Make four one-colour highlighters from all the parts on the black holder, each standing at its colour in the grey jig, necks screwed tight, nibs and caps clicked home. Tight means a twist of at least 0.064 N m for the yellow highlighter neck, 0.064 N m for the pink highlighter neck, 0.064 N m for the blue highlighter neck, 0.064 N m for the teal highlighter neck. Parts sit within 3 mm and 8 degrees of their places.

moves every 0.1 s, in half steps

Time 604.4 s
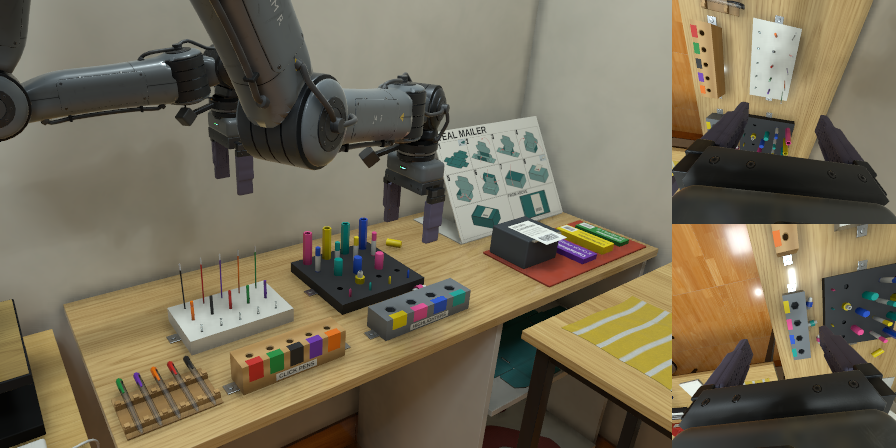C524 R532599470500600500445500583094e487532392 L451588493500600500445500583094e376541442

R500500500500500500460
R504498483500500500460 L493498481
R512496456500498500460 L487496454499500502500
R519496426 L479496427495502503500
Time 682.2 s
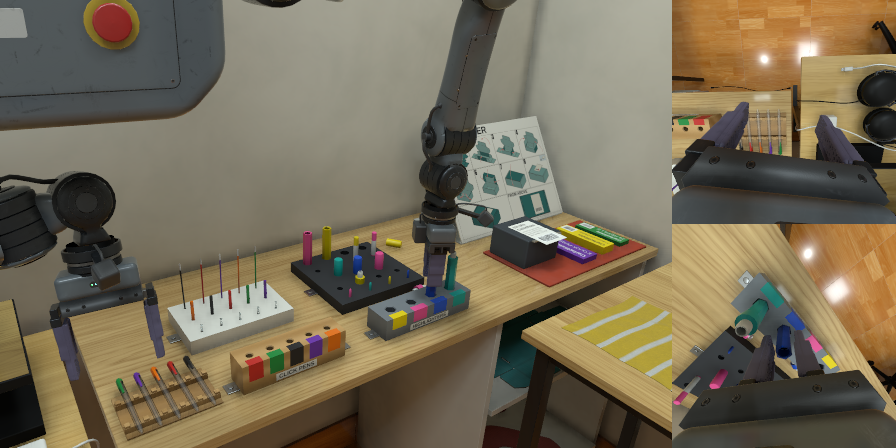C524 R548636490500600500506500400030e553494468 L430615393515597481408507463094e357569341

R500474500498500500522
R496446501498502500500
R473438500500516500500
R443442495500532500500
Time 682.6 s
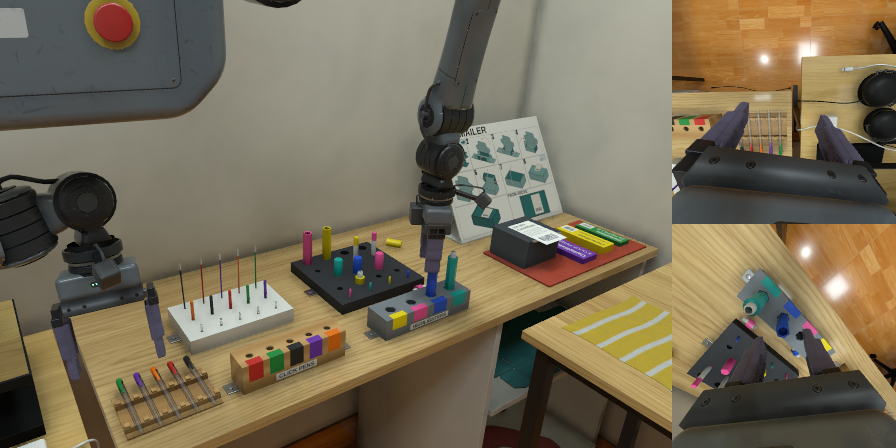C524 R545625490500600500498500400052e553485467 L430615394515597481408507463094e357569341

R422444492500540500500
R416448493500546500500
R418478493500560500500
R424518491498570500500
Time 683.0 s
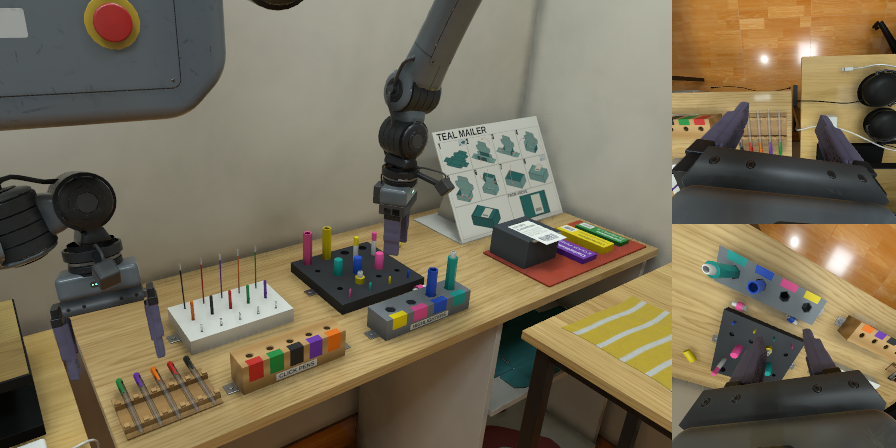C524 R527617488500600500458500409052e553479466 L430615394515597481408507463094e357569341

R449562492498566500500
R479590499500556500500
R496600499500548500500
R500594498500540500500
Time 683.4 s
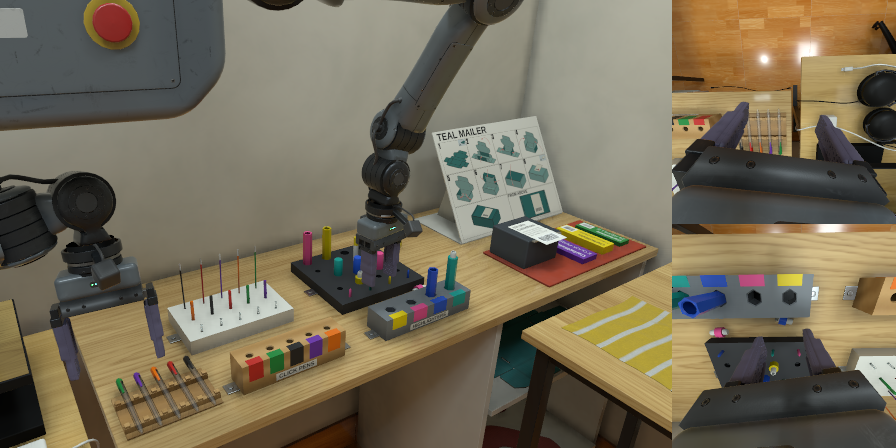C524 R522637487500600499425499434052e553498468 L430615393515597481408507463094e357569341

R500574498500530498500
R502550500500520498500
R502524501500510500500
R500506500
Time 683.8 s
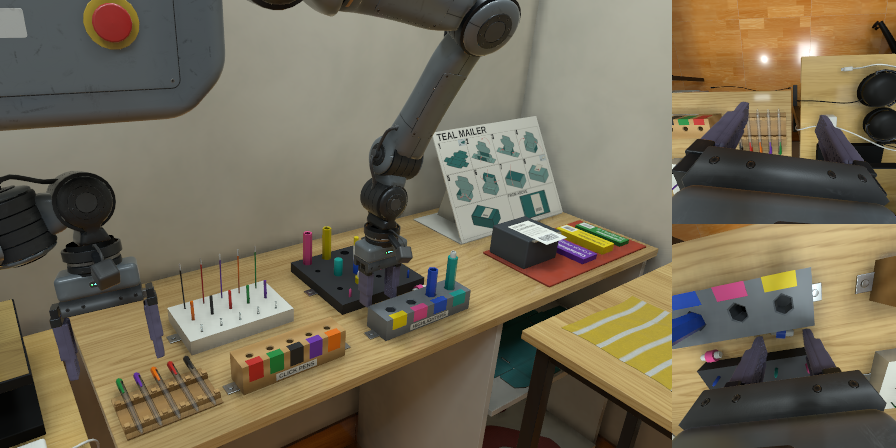C524 R522646487500600499417500444052e551509468 L430615393515597481408507463094e357569341

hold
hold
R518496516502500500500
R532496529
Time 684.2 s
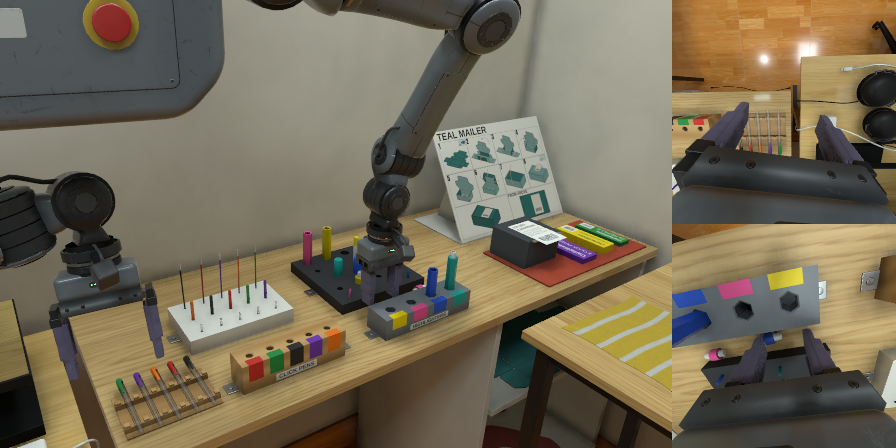C524 R524646489500600500417500444052e551509468 L430615393515597481408507463094e357569341

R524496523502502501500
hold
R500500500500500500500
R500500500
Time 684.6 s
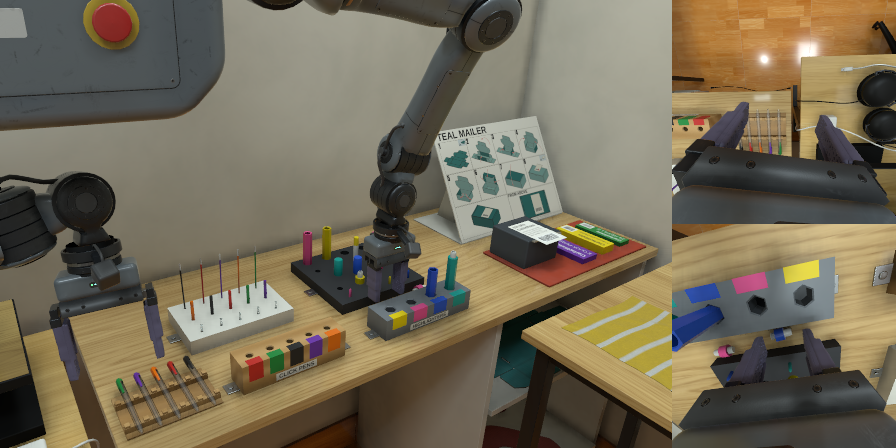C524 R526645491500600500417500445052e551508469 L430615393515597481408507463094e357569341

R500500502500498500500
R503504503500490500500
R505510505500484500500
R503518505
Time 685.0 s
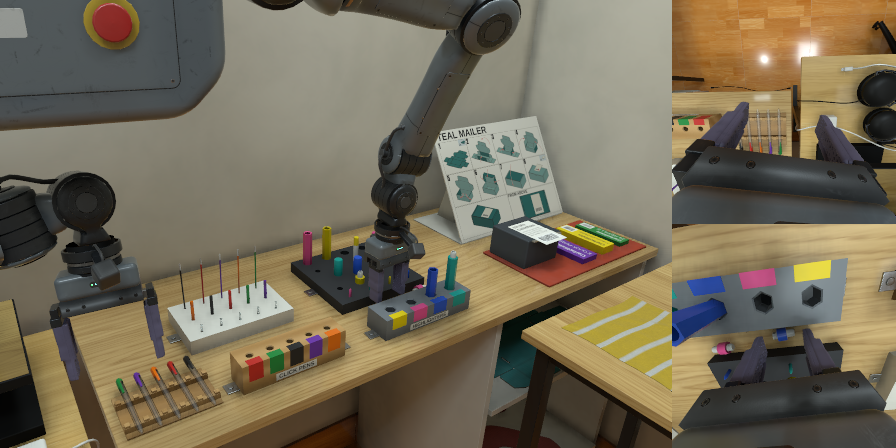C524 R527647492500600500421500439052e551509469 L430615393515597481408507463094e357569341

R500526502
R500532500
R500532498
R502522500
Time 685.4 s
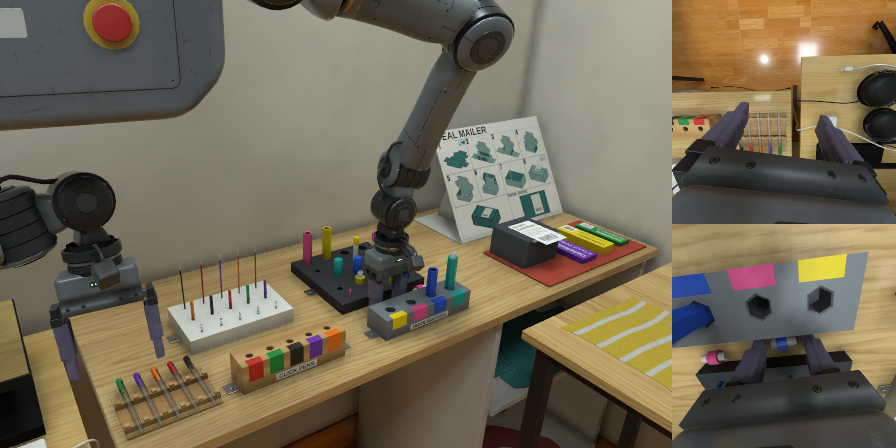C524 R527653492500600500421500439052e550515468 L430615393515597481408507463094e357569341

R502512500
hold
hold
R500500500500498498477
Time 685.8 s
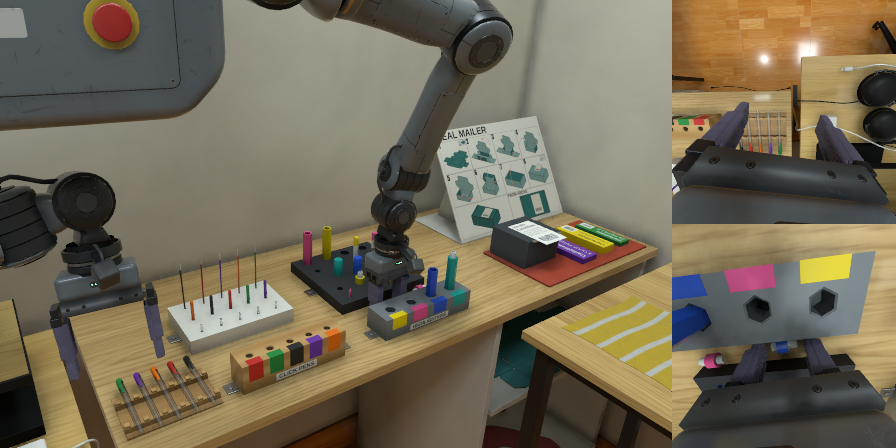C524 R527654492500600500421500439052e549517468 L430615393515597481408507463094e357569341

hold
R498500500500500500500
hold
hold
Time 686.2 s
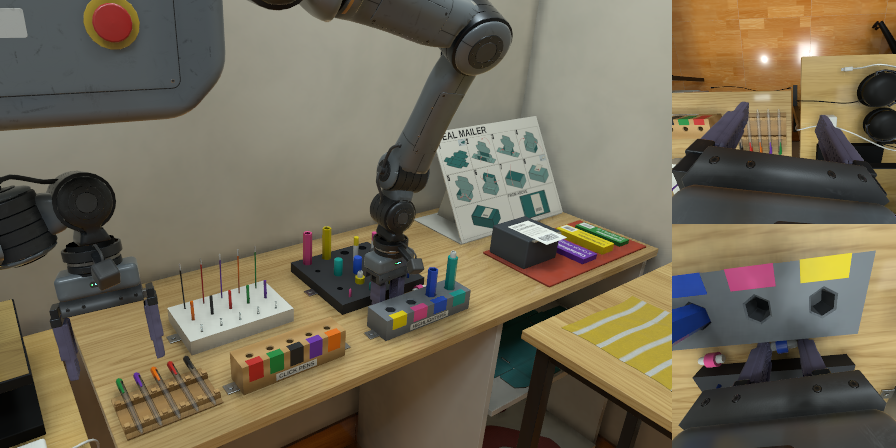C524 R527654492500600500421500438034e549517468 L430615393515597481408507463094e357569341

hold
hold
hold
R500500500500500500493
R500500500500500500504
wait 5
R500496500
R498492499
R476490485500502500500
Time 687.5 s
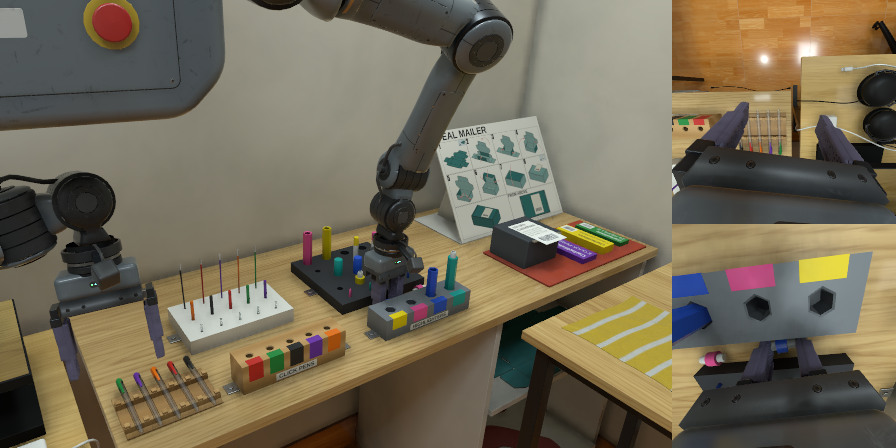C524 R527654492500600500421500438033e550516468 L430615393515597481408507463094e357569341

R451492466500506500500
R431496453500508500500
R422498447500506502500
R429502451500506502500
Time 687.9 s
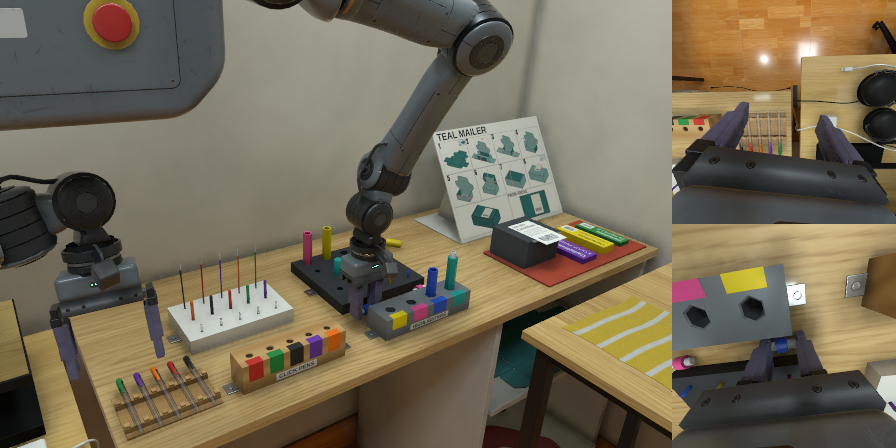C524 R515652484500600500419500442033e549517468 L430615393515597481408507463094e357569341

R446508461498506500500
R468510479
R490508494
hold
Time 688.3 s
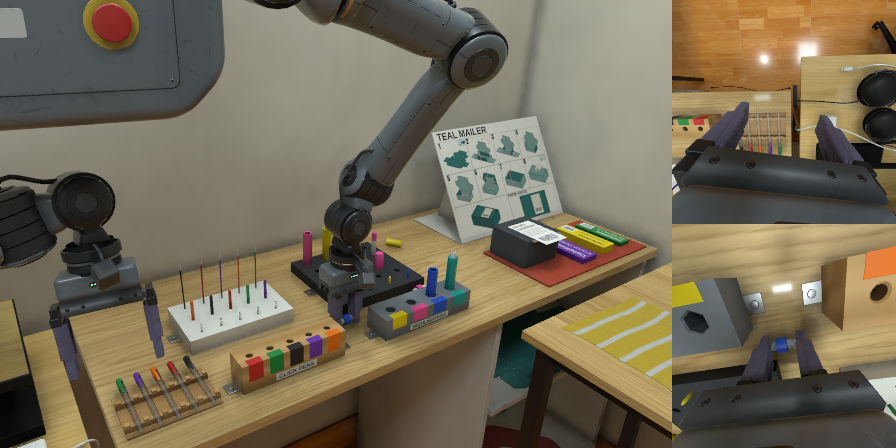C524 R505654478500600500417500444033e548522467 L430615393515597481408507463094e357569341

hold
hold
R500500500500500500513
hold
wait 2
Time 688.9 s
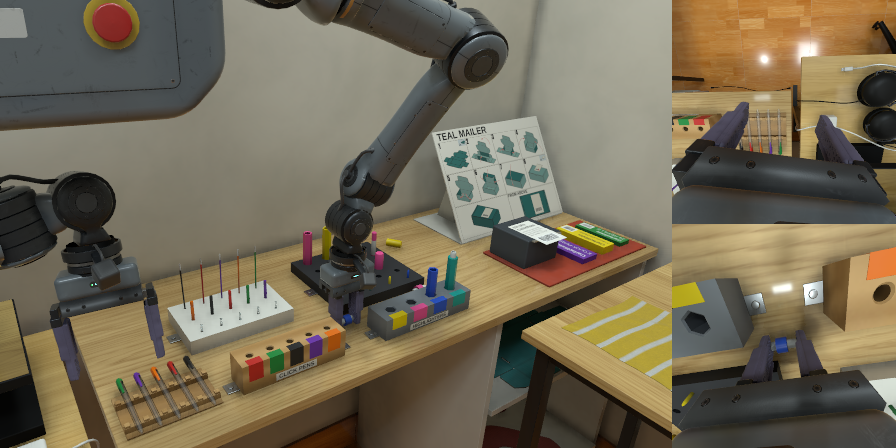C524 R505654478500600500417500444033e548522467 L430615393515597481408507463094e357569341

hold
hold
hold
hold
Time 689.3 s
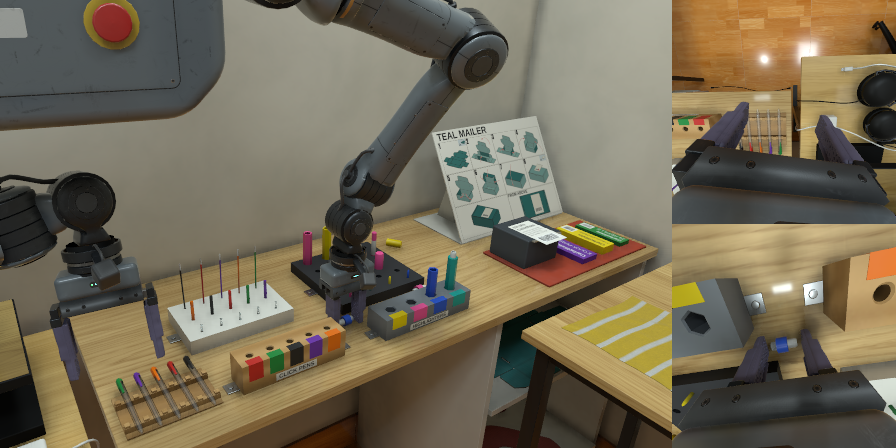C524 R505654478500600500417500444046e548522467 L430615393515597481408507463094e357569341

R500480500500500500490
R500462500500494500500
R500468502502464500500
R498482500500432500500
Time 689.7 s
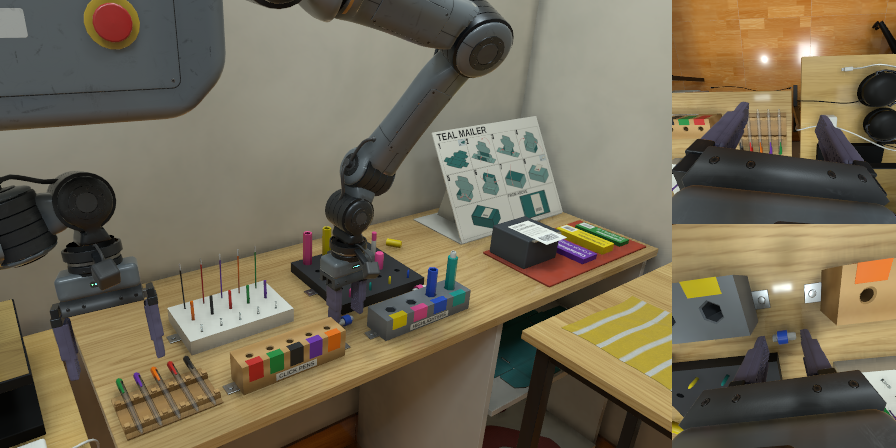C524 R505649478500600500420500439046e550517468 L430615393515597481408507463094e357569341

R498486499500414500500
R500486500500408500500
R502488500500406500500
R498490499500406500500
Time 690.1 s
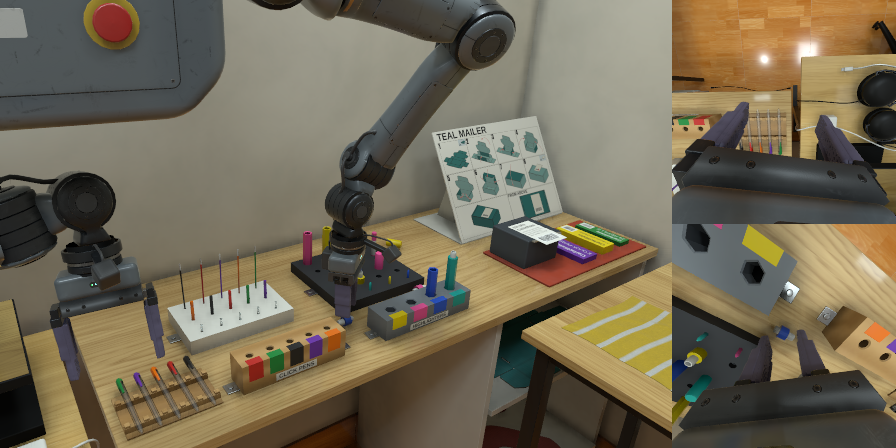C524 R505646478500600500474500403036e550514468 L430615393515597481408507463094e357569341

R495494497500408500500
R495500495500412500500
R495506497502428500500
R498506499502448500500
